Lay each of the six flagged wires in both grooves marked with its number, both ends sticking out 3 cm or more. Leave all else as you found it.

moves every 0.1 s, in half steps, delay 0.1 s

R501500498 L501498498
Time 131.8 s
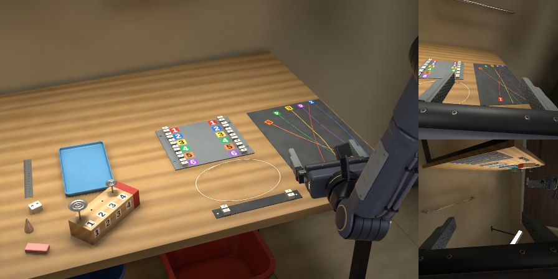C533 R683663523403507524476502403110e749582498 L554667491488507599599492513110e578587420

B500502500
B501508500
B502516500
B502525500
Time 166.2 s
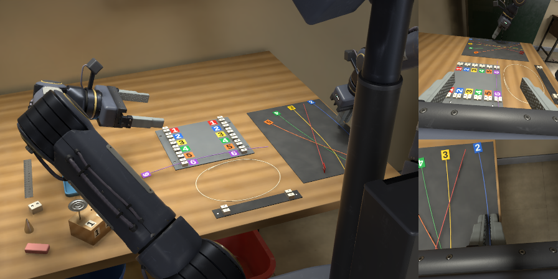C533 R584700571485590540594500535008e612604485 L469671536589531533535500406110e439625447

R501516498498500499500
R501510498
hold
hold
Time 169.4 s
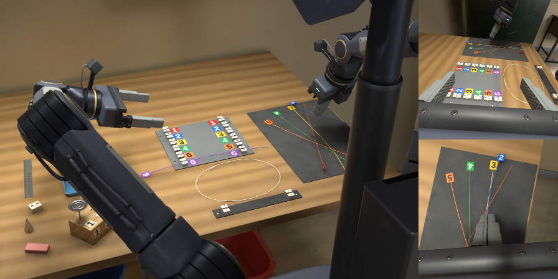C533 R564693569477591534579496562000e609604486 L469671536589531533535500406110e439625447

R388498483509448504500
R386498481508446503500e488528545
R388500483509446504500
R391500485508448506500
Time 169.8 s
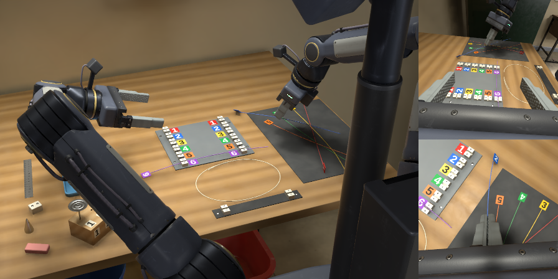C533 R539693565463589528548493587000e606608494 L469671536589531533535500406110e439625447

R388498483507446507500
R388498483507446507500
R388500483506446509500
R392502483506448509500
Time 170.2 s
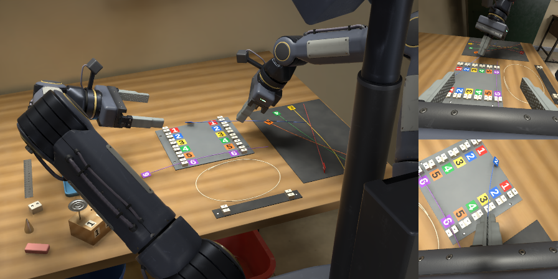C533 R518693562452586517515489598000e600616505 L469671536589531533535500406110e439625447

R398504482504450508500
R411508484504456508500
R429514490503466507500
R456516493501478506500
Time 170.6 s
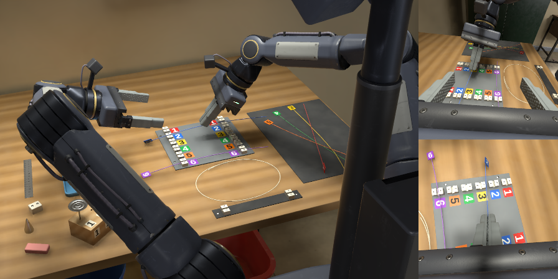C533 R493694558443582498475485596000e589629516 L468671536589531533535500406110e439625447

R476514496500488503500
R489512505
R494512513502498501500
R496510519
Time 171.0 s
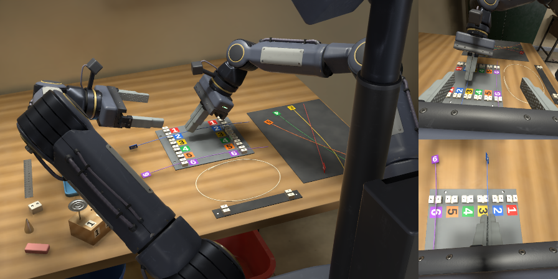C533 R486698558442581492465484592000e583635519 L468671536589531533535500406110e439625447

R495506521500498500500
R495504518
R496502512
R498500506
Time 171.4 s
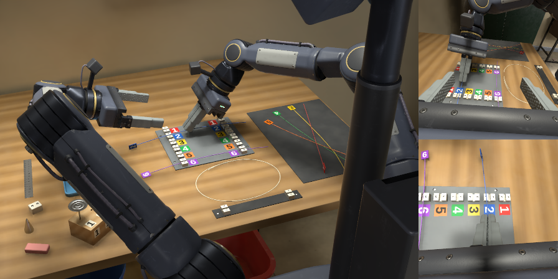C533 R484700563442581491463484592000e580639521 L468671536589531533535500406110e439625447

hold
hold
hold
hold
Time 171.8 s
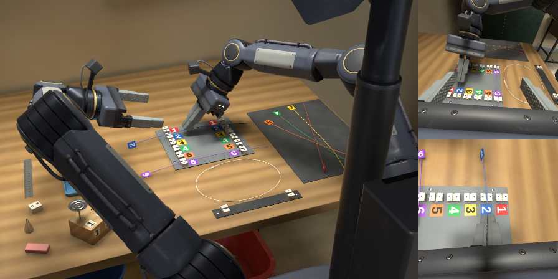C533 R484700563442581491463484592000e579640521 L468671536589531533535500406110e439625447

hold
hold
R501506498502502494500
R501514498505502489500
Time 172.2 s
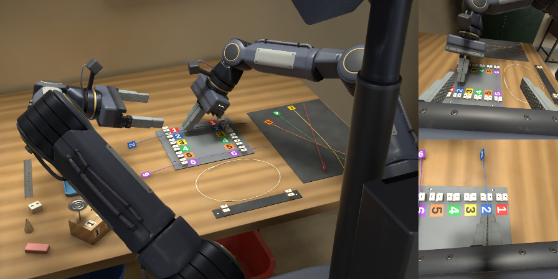C533 R484700563442581491463484592000e579640521 L468671536589531533535500406110e439625447

R500510497
R503504500502502497500
hold
R501498498500500500500
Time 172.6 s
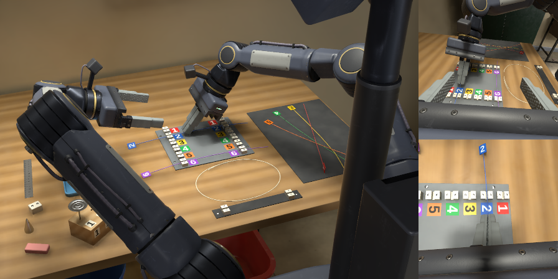C533 R484702563446584493463484592000e577639520 L468671536589531533535500406110e439625447

hold
hold
hold
R501498498500500500516
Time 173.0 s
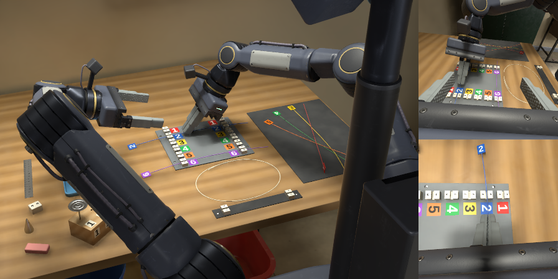C533 R484702564447584494464484592000e577639520 L468671536589531533535500406110e439625447

hold
hold
hold
hold
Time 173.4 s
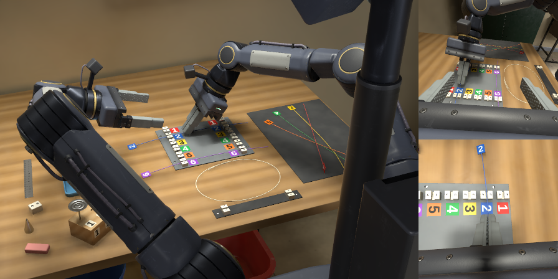C533 R484702563447584494464484592007e577639520 L468671536589531533535500406110e439625447

hold
hold
hold
R502476497
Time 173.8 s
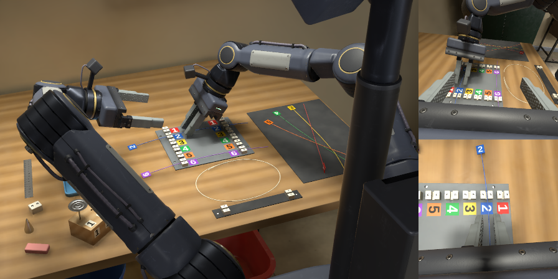C533 R484702563447584494464484592016e577639520 L468671536589531533535500406110e439625447

R504454498500502500484
R514450498500508500500
R527462499498518499500
R547470499497532498500
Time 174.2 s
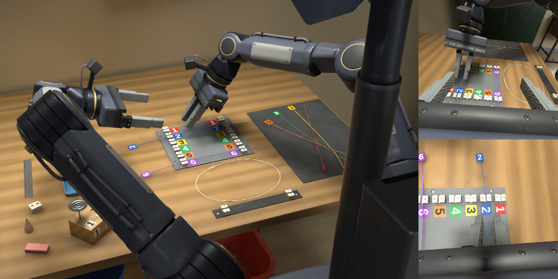C533 R485695563447584495466484593014e578635518 L468671536589531533535500406110e439625447

R563478497497544498500
R574488496497552498500
R580494497495556497500
R583498497495556497500
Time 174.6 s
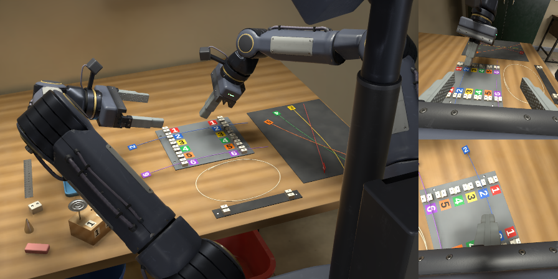C533 R497691563449585509495486599000e588623511 L469671536589531533535500406110e439625447

R583498497495556497500
R583498497494558498500
R583498497494558498500
R586500496494558498500
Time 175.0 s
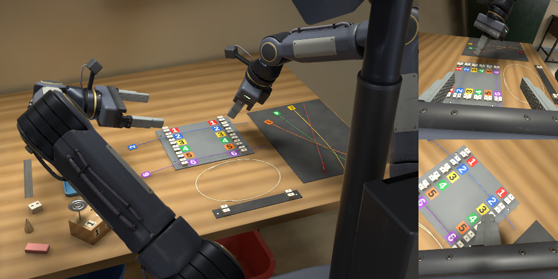C533 R514691563458587526537490592000e594611499 L468671536589531533535500406110e439625447

R586498496493556500500
R586498496494558501500
R586500496494558501510
R584500495494558501509
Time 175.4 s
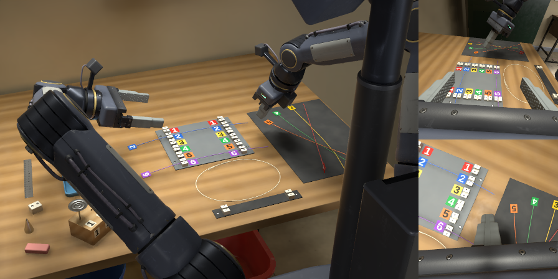C533 R533691563472588538572494569000e596603488 L469671536589531533535500406110e439625447

R587502495493558503500
R584506495495556504500
R582512494496554502500
R569520495496546502500
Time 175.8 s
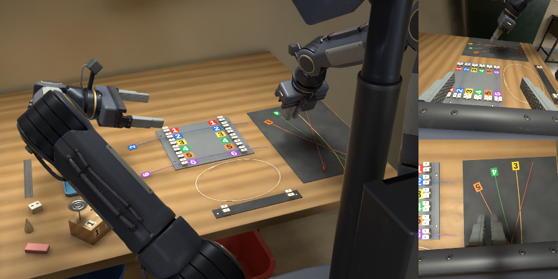C533 R551691562487590543595498533009e598599481 L469671536589531533535500406110e439625447

R555526495496538502500
R539526496497526500500
R523518499500514500500
R511508498500508500500
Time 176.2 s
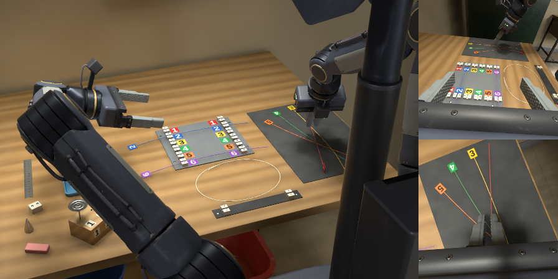C533 R563696561498591542600500505008e597599480 L469671536589531533535500406110e439625447

hold
hold
hold
R500510500497498500500
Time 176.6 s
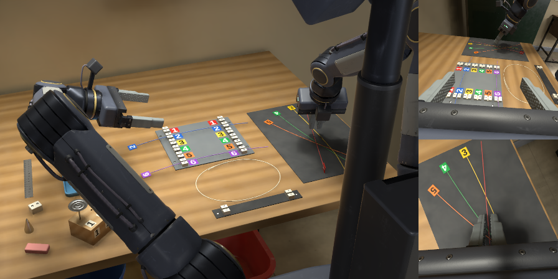C533 R565698561500591542600500501008e596599480 L469671536589531533535500406110e439625447

R498520499494498501500
R498522499494500501500
R500520500496500499500
R500514500
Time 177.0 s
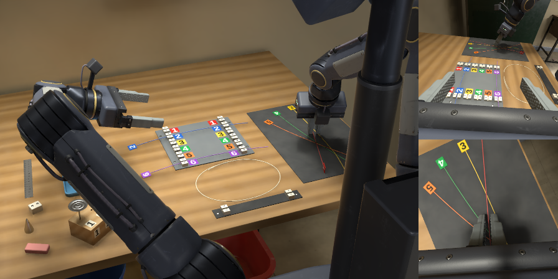C533 R564702561499592539600500502008e595600483 L469671536589531533535500406110e439625447

R500508500
hold
hold
R501500498500500500497
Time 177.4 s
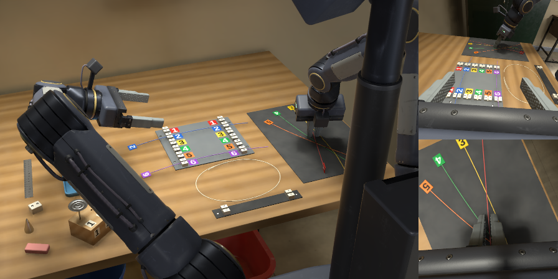C533 R564704562499592538600500502008e594601485 L469671536589531533535500406110e439625447

hold
R501498498
hold
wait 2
R501492498
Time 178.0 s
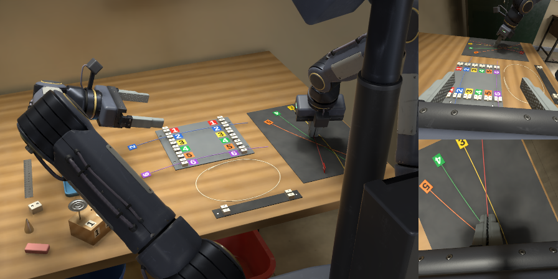C533 R564704562500592538600500502001e594601485 L469671536589531533535500406110e439625447

R501484498
R501474498
R501468498502500501500
R501466498
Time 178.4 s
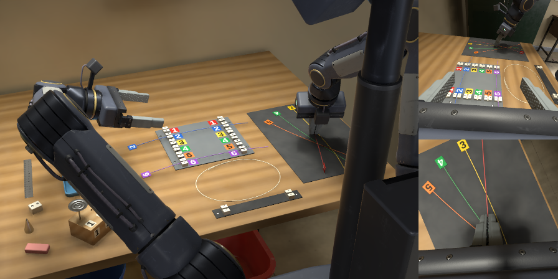C533 R564702562500592538600500502001e595600483 L469671536589531533535500406110e439625447

R501470498
R500480500503500500500
hold
R501498498500500500500
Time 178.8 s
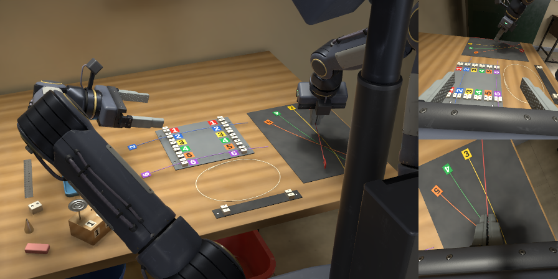C533 R564695562499592540600500502001e597599480 L469671536589531533535500406110e439625447

hold
hold
hold
hold
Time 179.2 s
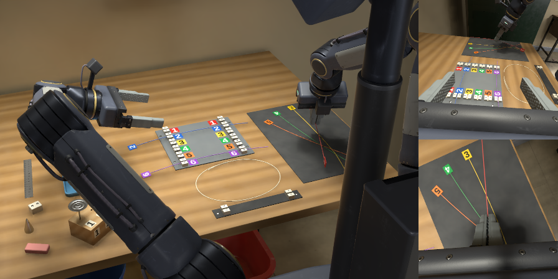C533 R564695562499592540600500502001e597599480 L469671536589531533535500406110e439625447

hold
R488496499500492500500
R474494502501482498500
R456496503501468496500
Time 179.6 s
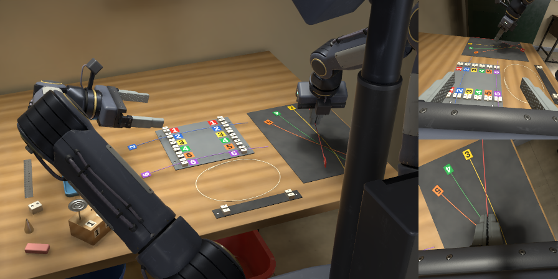C533 R563694562498592540600500504001e597599480 L469671536589531533535500406110e439625447

R438496505501454496500
R428496506501448496500
R425496506503446495500
R423498505503442495500
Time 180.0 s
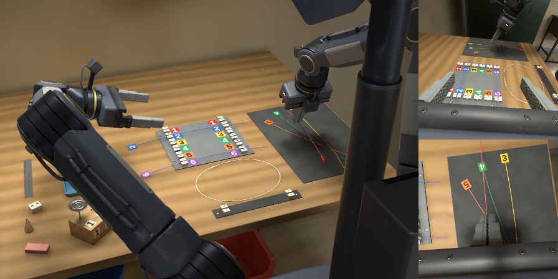C533 R551694563490592538594497534001e596601484 L469671536589531533535500406110e439625447

R423498505503442495500
R426498504504444498500
R424498503504444498500
R426500504505444496500
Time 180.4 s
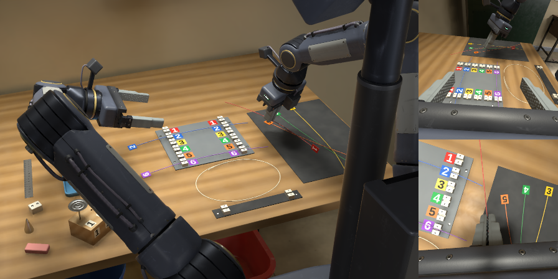C533 R534694564477592533571492570001e594605491 L468671536589531533535500406110e439625447

R426500504507444497500e491536548
R424498503506442499500
R427498503506444499500
R426498502507442500500
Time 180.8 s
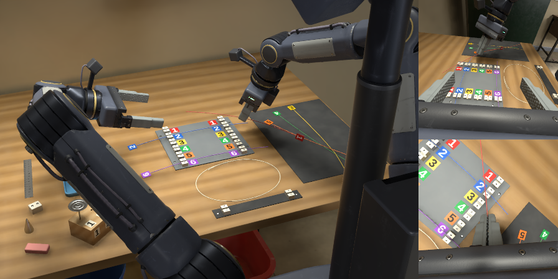C533 R518694565467591525536488592001e591612501 L469671536589531533535500406110e439625447

R429500504507444500500
R432502503506446502500
R433506502504448501500
R442510503504454501500
